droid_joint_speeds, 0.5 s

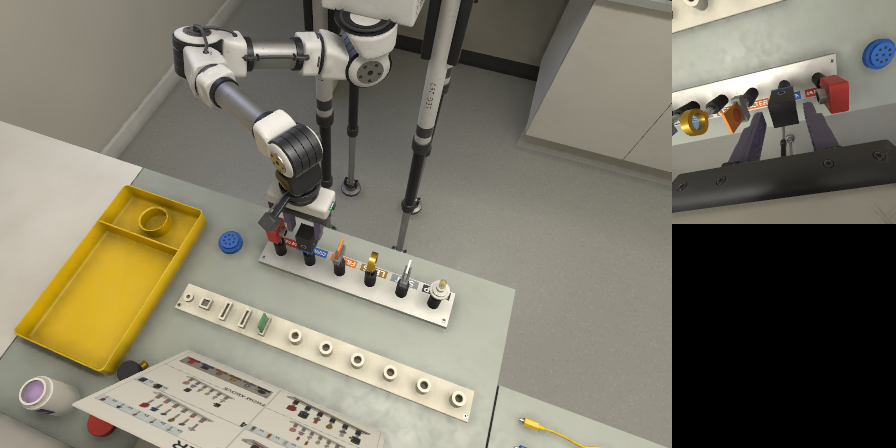R joints 57 104 -75 116 -73 96 62, 663 27 159, 4 0 -100, 0 -100 0, 46. Torso joints 651. Base. Camera 1035 245 903, -47 -19 -86, -36 93 -1

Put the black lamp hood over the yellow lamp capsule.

[-0.01, 0.06, 0.07, -0.06, 0.08, 0.06, -0.02, 0.58, 0.000, 0.000, 0.000, 0.000]
